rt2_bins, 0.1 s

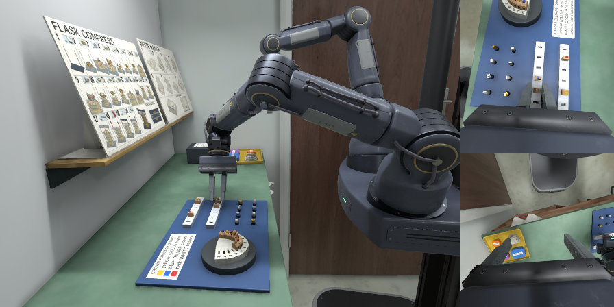R 410 -205 258, 0 0 -100, 0 100 0, 110. L 540 133 40, -6 50 -86, 99 11 0, 20. Camera 325 804 368, 24 -93 -27, -97 -23 -5

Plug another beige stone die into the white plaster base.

0 128 128 128 128 128 128 0 128 128 128 128 128 128 255
